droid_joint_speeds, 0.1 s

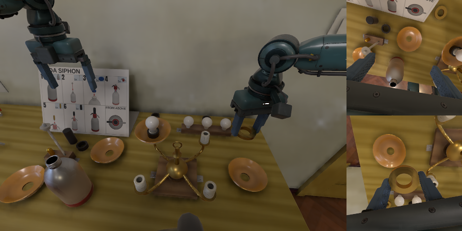R joints 120 39 -117 106 -69 78 -137, 443 -168 223, 1 1 -100, -26 96 1, 54. L joints 132 50 -124 84 -65 93 -153, 491 333 315, 0 0 -100, 0 -100 0, 110. Torso joints 351. Base. Camera 115 7 529, 77 7 -63, 9 -100 0

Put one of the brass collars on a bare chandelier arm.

[0.15, -0.37, 0.08, 0.50, 0.10, -0.22, 0.24, 0.56, 0.01, 0.00, 0.00, 0.00, 0.00, 0.01, 0.00, 0.00, -0.005, 0.000, 0.000, 0.00]
